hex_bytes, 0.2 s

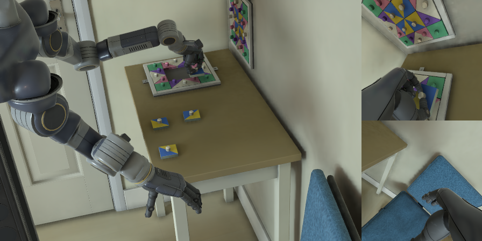R -103 909 1029, 0 100 0, 98 0 21, 96, tips 15 -12 123, 21 106 124, 4 106 125, -13 107 122, -28 104 102. L -31 948 1813, 2 100 3, -55 4 -83, 4, tips 18 -33 106, 19 -59 108, 6 -44 70, -10 -41 62, -22 -40 56. Base. Camera 1001, -5 54 84, 100 9 0

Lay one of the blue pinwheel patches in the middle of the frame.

8048007FE80080080000080080080080080080080080080080080080080080080060869E81C81E7F97BBF97800800800800800800800800800800800800800800800800800800
